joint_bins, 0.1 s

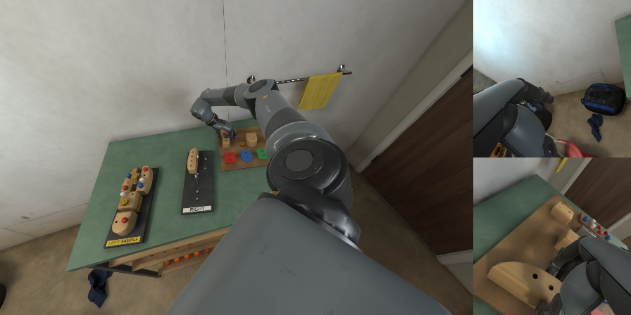R joints 63 63 -87 47 -103 90 -47, 532 -527 43, 0 0 -100, -68 -73 0, 40, tips 17 17 124, 26 73 125, 6 75 125, -13 40 67. L joints -10 63 45 133 75 -98 20, 414 443 356, 0 0 -100, -100 0 0, 96, tips 17 13 122, 29 -106 123, 6 -107 125, -18 -107 121. Torso joints 659. Base. Head -52 50. Camera 97 -61 630, 39 -51 -77, -79 -61 0

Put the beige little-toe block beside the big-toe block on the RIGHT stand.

128 129 128 129 128 128 128 59 129 135 126 128 125 127 128 124 127 128 128 127 128 128 128 128 128 128 128 255 128 128 128 128 128 128 128 128 128 128 128 128 128 128 128 128 128 128
